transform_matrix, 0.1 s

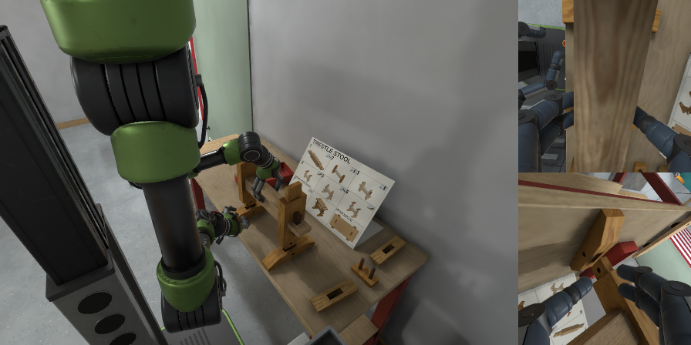R 345 111 104, 58 67 -46, -54 74 40, 27, tips 0 -22 145, 12 22 147, -12 22 147. L 452 55 201, -1 0 -100, 100 1 -1, 50, tips 0 33 145, 12 -34 147, -12 -34 147. Base. Camera 26 -574 833, 43 70 -57, 84 -54 -2
right matrix: -0.608 -0.537 0.585 0.345 -0.011 0.742 0.670 0.111 -0.794 0.401 -0.457 0.104; gripper: 0.027; thumb: 0.000 -0.022 0.145; index: 0.012 0.022 0.147; middle: -0.012 0.022 0.147
left matrix: -0.010 1.000 -0.014 0.452 1.000 0.010 -0.004 0.055 -0.004 -0.014 -1.000 0.201; gripper: 0.050; thumb: 0.000 0.033 0.145; index: 0.012 -0.034 0.147; middle: -0.012 -0.034 0.147
base: 0.000 0.000 0.000

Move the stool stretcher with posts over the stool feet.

right index: 0.012 0.022 0.146
left matrix: -0.010 1.000 -0.014 0.452 1.000 0.010 -0.006 0.055 -0.006 -0.014 -1.000 0.196; gripper: 0.035; thumb: 0.000 0.005 0.136; index: 0.012 -0.010 0.140; middle: -0.012 -0.009 0.140
